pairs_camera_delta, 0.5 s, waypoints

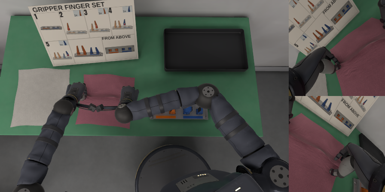R -81 12 1054, 0 24 97, 8 -97 24, 25, tips 16 11 124, 16 57 126, 6 44 75, -10 40 66, -22 39 59. L -279 -3 1056, 0 24 97, -8 97 -24, 0, tips 15 -41 125, 16 -56 126, 7 -44 65, -9 -40 58, -21 -40 53. Base. Camera 1040, 0 -25 -97

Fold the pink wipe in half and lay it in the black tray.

R: position x=-1 y=+1 z=+1 rotation rx=-0.2 ry=+0.0 rz=-0.1 grip=-24 thumb thumb_x=+0 thumb_y=+21 thumb_z=-2 index index_x=+3 index_y=-18 index_z=-6 middle middle_x=+0 middle_y=+0 middle_z=-5 ring ring_x=+0 ring_y=+0 ring_z=-5 little little_x=+1 little_y=+1 little_z=-3 | L: position x=-1 y=+2 z=+2 rotation rx=-0.3 ry=+0.0 rz=+0.0 grip=+1 thumb thumb_x=+1 thumb_y=-16 thumb_z=-6 index index_x=+3 index_y=+17 index_z=-7 middle middle_x=+0 middle_y=+0 middle_z=-2 ring ring_x=-1 ring_y=-2 ring_z=-2 little little_x=+0 little_y=-2 little_z=-2 | base forward=+0 left=+0 turn_left=+0.0
